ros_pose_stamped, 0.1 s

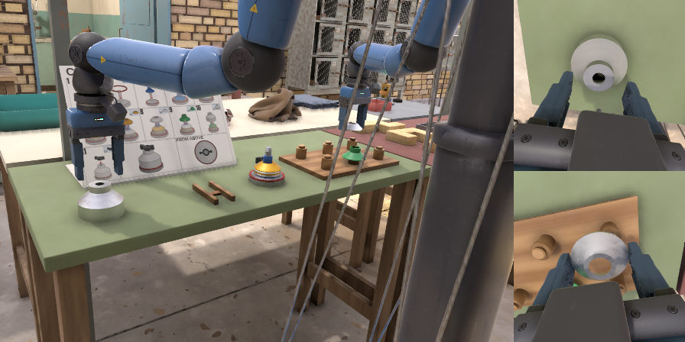R 498 -387 97, 0 0 -100, 0 -100 0, 69. L 406 424 93, 0 0 -100, 0 -100 0, 64. Base. Camera -408 623 379, 77 -55 -33, -56 -82 6
right_pose: {position: {x: 0.4977, y: -0.3870, z: 0.0974}, orientation: {x: 1.000, y: 0.000, z: 0.000, w: 0.002}}
right_gripper: {position: 0.0691}
left_pose: {position: {x: 0.4063, y: 0.4240, z: 0.0933}, orientation: {x: -1.000, y: 0.000, z: 0.001, w: 0.001}}
left_gripper: {position: 0.0640}
base: {forward: 0.0000, left: 0.0000, turn_left: 0.000}

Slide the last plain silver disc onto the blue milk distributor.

right_pose: {position: {x: 0.4886, y: -0.3441, z: 0.1168}, orientation: {x: 1.000, y: 0.000, z: -0.002, w: 0.001}}
right_gripper: {position: 0.0642}
left_pose: {position: {x: 0.4061, y: 0.4244, z: 0.0932}, orientation: {x: -1.000, y: 0.000, z: 0.001, w: 0.000}}
base: {forward: -0.0001, left: 0.0000, turn_left: 0.000}
